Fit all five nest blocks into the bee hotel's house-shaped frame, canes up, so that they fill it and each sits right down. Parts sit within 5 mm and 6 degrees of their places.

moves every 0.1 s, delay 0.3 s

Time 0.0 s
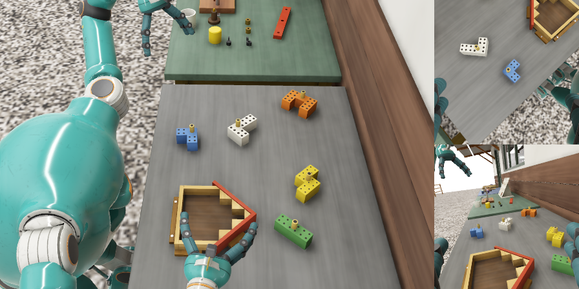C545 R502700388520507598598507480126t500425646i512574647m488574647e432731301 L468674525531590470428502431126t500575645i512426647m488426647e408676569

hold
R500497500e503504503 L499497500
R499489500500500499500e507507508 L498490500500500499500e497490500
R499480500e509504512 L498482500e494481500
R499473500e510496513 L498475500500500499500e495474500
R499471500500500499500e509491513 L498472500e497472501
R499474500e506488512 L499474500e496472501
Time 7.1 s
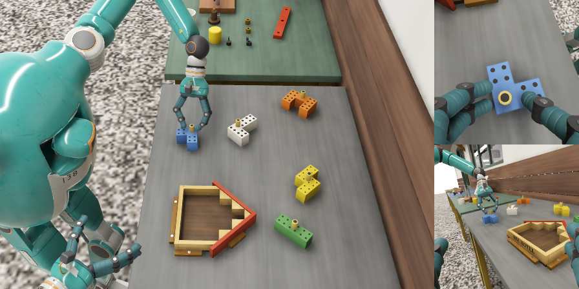C545 R441715392551507586586507449126t500425646i512574647m488574647e346742359 L481741510491585447403506525031t500525646i512477646m488477646e443654589

Lt500495500i500504500m500504500
hold
Lt500495500i500504500m500504500
Lt500495500i500504500m500504500
Lt500495500i500504500m500504500
Lt500495500i500504500m500504500
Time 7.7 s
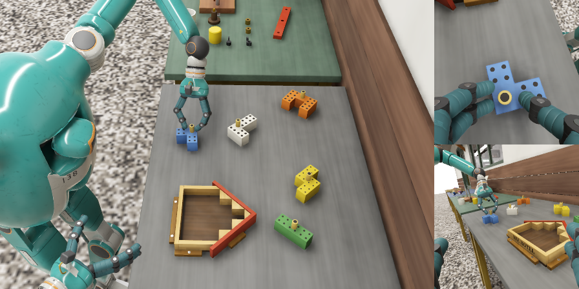C545 R441715392551507586586507449126t500425646i512574647m488574647e346742359 L481741510492585447403506525024t500521646i512480646m488480646e443654589

Lt500495500i500504500m500504500
Lt500495500i500504500m500504500
Lt500495500i500504500m500504500
Lt500495500i500504500m500504500
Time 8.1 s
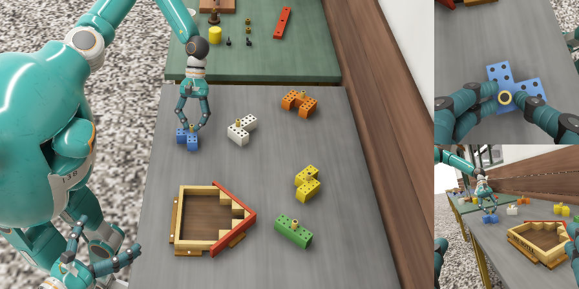C545 R441715392551507586586507449126t500425646i512574647m488574647e346742359 L481741510492585447403506525015t500516646i512484646m488484646e443654589

Lt500500499i500499500m500504500
Lt500496498i500502499m500502499
Lt500492496i500506498m500505498
Lt500488495i500508497m500506497
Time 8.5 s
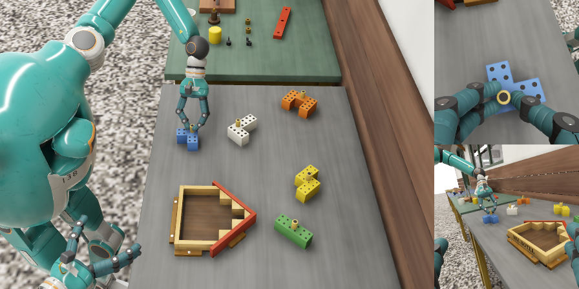C545 R441715392551507586586507449126t500425646i512574647m488574647e346742359 L481741510492585447403506525008t500512646i512486647m488487647e443654589

L500497500t500491497i500506498m500505498
L500491500i500506498
L500482500m500506498
L499474500
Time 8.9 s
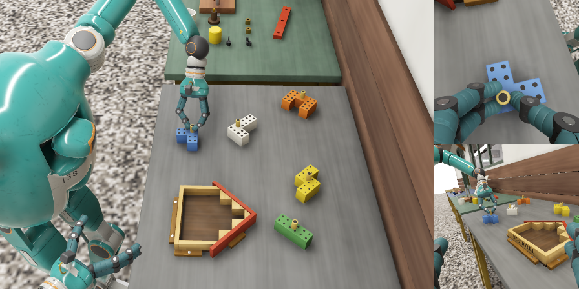C545 R441715392551507586586507449126t500425646i512574647m488574647e346742359 L481741510492585447403506525006t500511645i512487646m488487646e443654589

L499470500e487498505
L499470500
L500476500t500491496i500507497m500507497
L500486500t500490495i500508497m500508497
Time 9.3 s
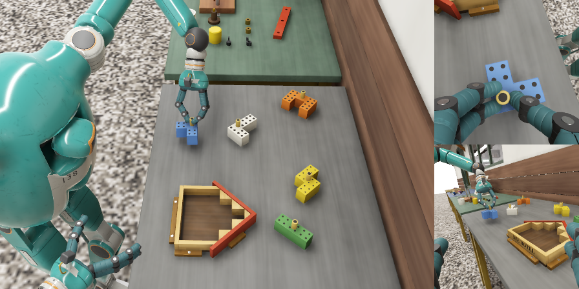C545 R441715392551507586586507449126t500425646i512574647m488574647e346742359 L481732510492585447403506525006t500511645i512487646m488487646e440652590

L500492500t500489495i500509497m500509497
hold
hold
hold
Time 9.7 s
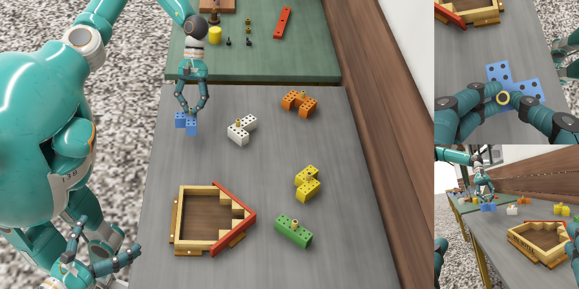C545 R441715392551507586586507449126t500425646i512574647m488574647e346742360 L481723510492585447403506525006t500510645i512487646m488487646e436652591

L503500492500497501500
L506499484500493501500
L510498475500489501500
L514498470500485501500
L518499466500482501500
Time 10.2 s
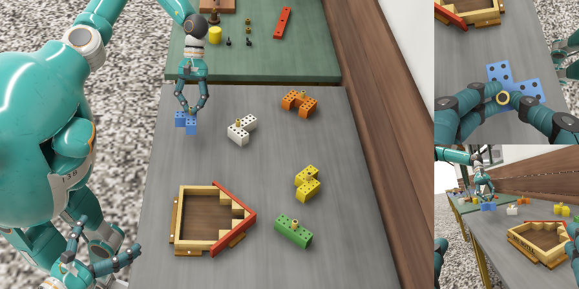C545 R441715392551507586586507449126t500425646i512574647m488574647e346742360 L481723509492584447403506524006t500510645i512487646m488488646e437652591

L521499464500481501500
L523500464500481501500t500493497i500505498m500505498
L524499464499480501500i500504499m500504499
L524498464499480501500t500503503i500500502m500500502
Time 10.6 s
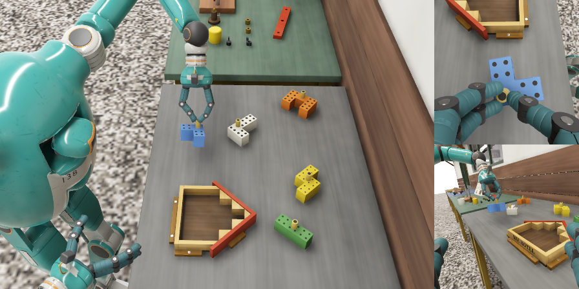C545 R441715392551507586586507449126t500425646i512574647m488574647e346742360 L488722497502585447400504503000t500505643i512492645m488492645e446653587

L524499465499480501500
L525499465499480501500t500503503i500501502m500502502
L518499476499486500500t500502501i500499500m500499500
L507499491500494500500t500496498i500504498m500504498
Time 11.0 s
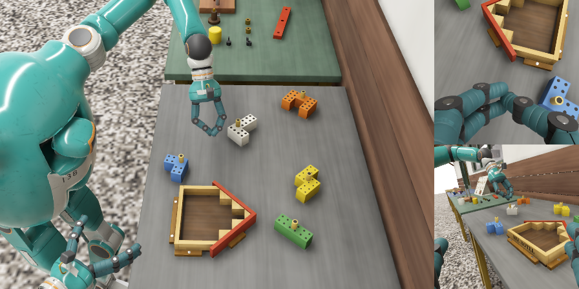C545 R441715392551507586586507449126t500425646i512574647m488574647e346742360 L498722482515585449403502476000t500503643i512493645m488493645e461656578

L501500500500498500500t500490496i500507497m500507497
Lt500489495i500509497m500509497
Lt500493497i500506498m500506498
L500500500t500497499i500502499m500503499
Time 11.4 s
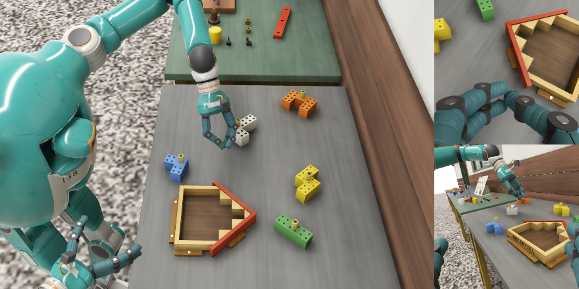C545 R441715392551507586586507449126t500425646i512574647m488574647e346742359 L505722472524584452409501458000t500505645i512494646m488494646e470658569

L496500501500503500500t500503500i500497500m500497500
L491500502500508500500t500514501i500488501m500488501
L485500504500512499500t500520501i500482501m500483501
L482500505500515499500t500519501m500483501
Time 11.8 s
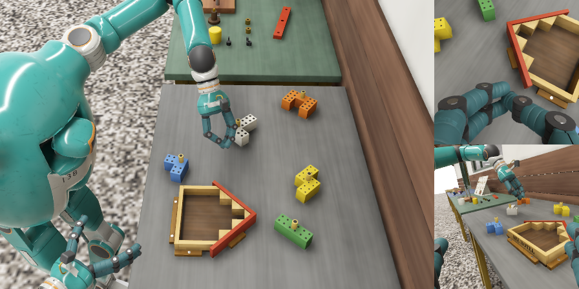C545 R441715392551507586586507449126t500425646i512574647m488574647e346742360 L505722472524584452409501458000t500503644i512495646m488495646e470658569

L479501505501517499500m500489500
L477502505501518499500i500495500
L476503505500519500500
L477503506500519500500
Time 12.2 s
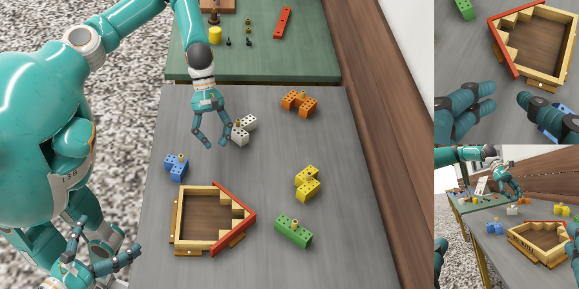C545 R441715392551507586586507449126t500425646i512574647m488574647e346742360 L499722473515584448403502475026t500522646i512479647m488479647e468658572

L477504505500519499500
L477505505500519499500
L478507505500519500500
L479509505500519500500
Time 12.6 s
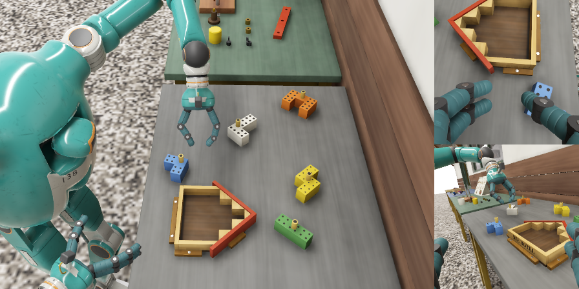C545 R441715392551507586586507449126t500425646i512574647m488574647e346742360 L488723476502584446400504502032t500525645i512476647m488476647e465658575

L482511504500518499500
L486513503500516499500
L491513501500513500500
L496512501500510500500
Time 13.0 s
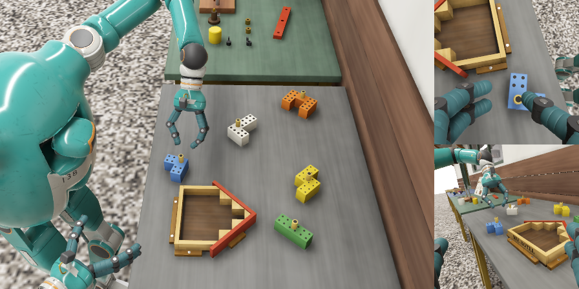C545 R441715392551507586586507449126t500425646i512574647m488574647e346742360 L479726478488584448405505530032t500525645i512476647m488476647e463658577

L499509500500507500500e506501494
L500507500500505500500
hold
hold
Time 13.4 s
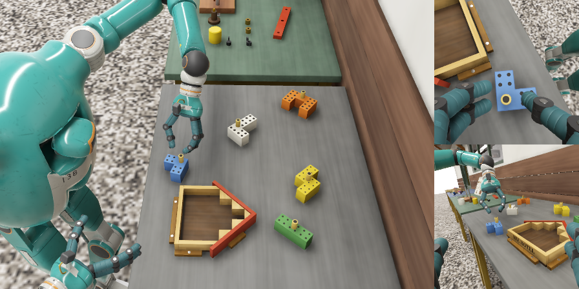C545 R441715392551507586586507449126t500425646i512574647m488574647e346742360 L475732478479584450411505546032t500525645i512476647m488476647e465661576

hold
L500505500
L500511500
L501515500
L501515500
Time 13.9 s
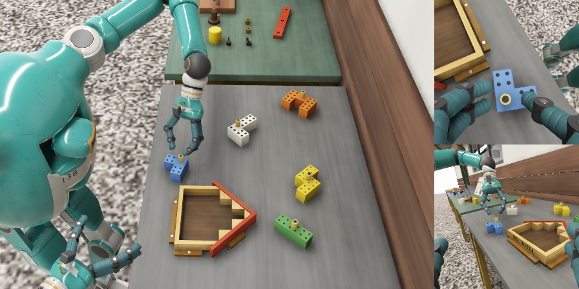C545 R441715392551507586586507449126t500425646i512574647m488574647e346742359 L475733478478584451413505549032t500525645i512476647m488476647e467661574

L501513500
L500510500
hold
hold
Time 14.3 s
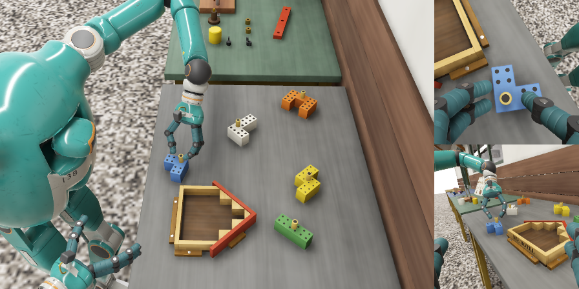C545 R441715392551507586586507449126t500425646i512574647m488574647e346742359 L475738478478584451413505549032t500525645i512476647m488476647e468663574

hold
Lt500495500i500505500m500505500
hold
Lt500495500i500505500m500505500
Lt500495500i500506500m500505500
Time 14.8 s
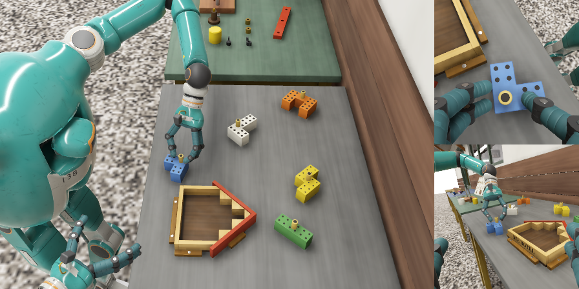C545 R441715392551507586586507449126t500425646i512574647m488574647e346742359 L475741478478584451413505549032t500525645i512476647m488476647e469664573

Lt500495500i500505500m500505500
Lt500495500i500506500m500505500
Lt500495500i500506500m500505500
Lt500495500i500506500m500505500
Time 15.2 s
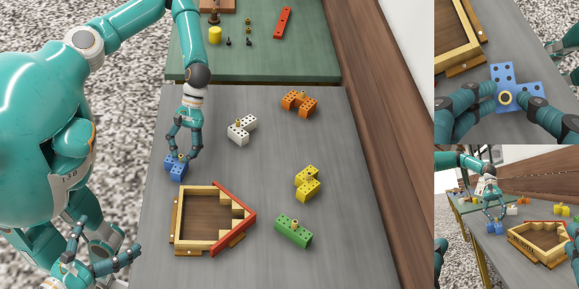C545 R441715392551507586586507449126t500425646i512574647m488574647e346742359 L475741478478584451413505549019t500519645i512482647m488482647e469664573

Lt500495500i500506500m500505500
Lt500500499i500501500m500506500
Lt500497499i500503499m500503499
Lt500492496i500506497m500505497
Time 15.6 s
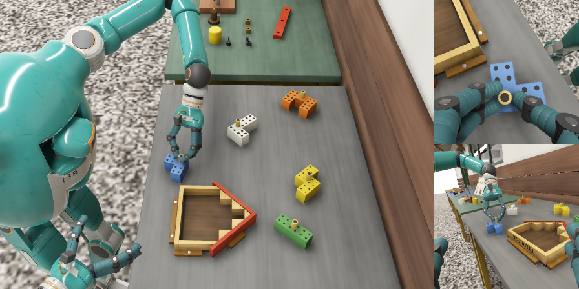C545 R441715392551507586586507449126t500425646i512574647m488574647e346742360 L475741478478584451413505549009t500513646i512488647m488487647e469664573

Lt500488495i500508496m500506496
Lt500490496i500506497m500505497
L500497500i500506498m500506498
L500491500
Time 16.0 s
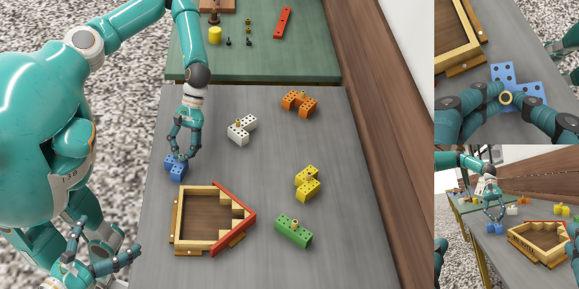C545 R441715392551507586586507449126t500425646i512574647m488574647e346742360 L475741478478584451413505549007t500513645i512489647m488489647e468664573

L500483500i500507498m500507498
L500474500
L499470501i500508497
L499471500m500507497
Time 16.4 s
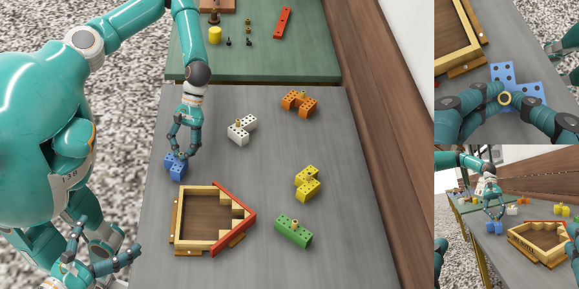C545 R441715392551507586586507449126t500425646i512574647m488574647e346742360 L475738478478584451413505549006t500512645i512489647m488488647e468664574

L500477500t500491496m500508497
L500484500t500489496i500509497
L500492500t500488495i500509496m500509496
L500497500
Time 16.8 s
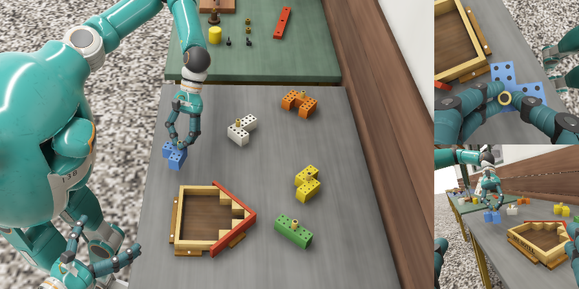C545 R441715392551507586586507449126t500425646i512574647m488574647e346742359 L475726478478584451413506549006t500512645i512490647m488489647e465660575

Lt500489495
hold
hold
L502499497500497500500
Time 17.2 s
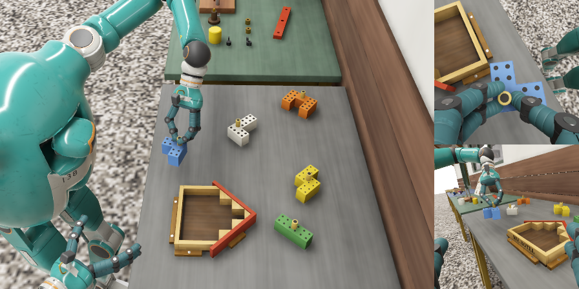C545 R441715392551507586586507449126t500425646i512574647m488574647e346742360 L475723478478584451413505549005t500512645i512490647m488489646e464658576

L504499493500493500500
L506499490500489500500
L508498487500486501500
L510498485500483501500
L511499484500482501500
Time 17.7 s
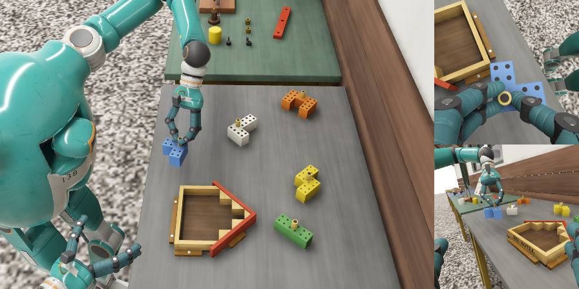C545 R441715392551507586586507449126t500425646i512574647m488574647e346742360 L476723477480584450411505545005t500512645i512490647m488489646e465658575

L511499484500481501500e508496490
L511499484501481501500
L511499484500481501500
L511500484500481501500
